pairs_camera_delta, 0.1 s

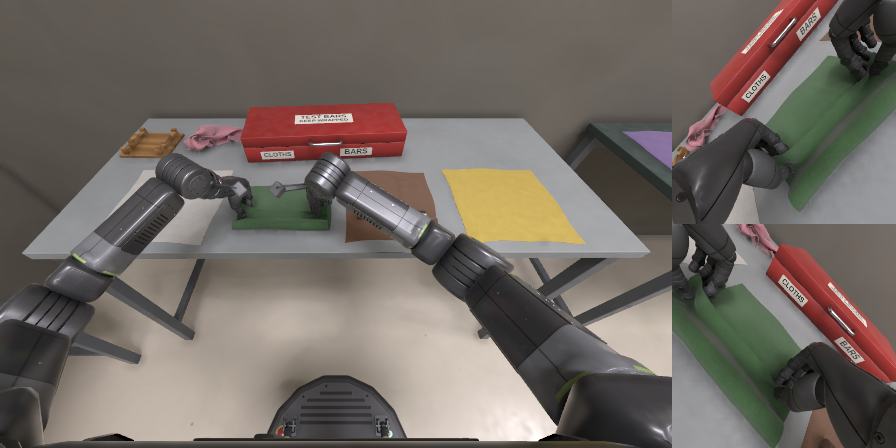R -56 -39 697, 1 65 76, -26 -74 63, 0, tips 15 39 124, 21 54 126, 4 54 125, -12 54 121, -28 55 109. L -253 -37 694, -1 65 76, -26 73 -63, 1, tips 15 -39 124, 21 -55 126, 4 -55 126, -13 -55 122, -28 -57 109. Base. Head 0 49. Camera 1396, 0 -64 -77

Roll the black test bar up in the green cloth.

R: position x=-2 y=-6 z=+4 rotation rx=+2.9 ry=-0.7 rz=+0.6 grip=+6 thumb thumb_x=+0 thumb_y=-2 thumb_z=+0 index index_x=+0 index_y=+3 index_z=+0 middle middle_x=+0 middle_y=+2 middle_z=+0 ring ring_x=+0 ring_y=+2 ring_z=+0 little little_x=+0 little_y=+3 little_z=+0 | L: position x=+2 y=-6 z=+4 rotation rx=+2.9 ry=+0.8 rz=-0.7 grip=+7 thumb thumb_x=+0 thumb_y=+3 thumb_z=+0 index index_x=+0 index_y=-2 index_z=+0 middle middle_x=+0 middle_y=-2 middle_z=+0 ring ring_x=+0 ring_y=-3 ring_z=+0 little little_x=+0 little_y=-2 little_z=+0 | base forward=+0 left=+0 turn_left=+0.0
